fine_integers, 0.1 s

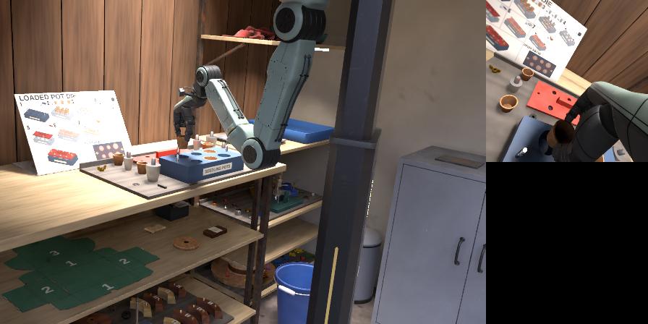R 521 -222 158, 0 1 -100, 82 -58 -1, 27, tips 20 24 149, 20 87 150, 8 52 85, -13 49 76. Base. Camera -223 1355 528, 29 -92 -25, -94 -32 8
52136,-22230,15760,-27831,-14384,15,2671,1970,2391,14871,1954,8701,15028,766,5244,8470,-1307,4855,7603,0,0,0

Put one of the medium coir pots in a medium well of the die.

52219,-22478,13648,-27927,-14385,11,2313,1960,2572,14805,1961,8394,14956,760,5249,8466,-1310,4850,7670,-6,0,-7
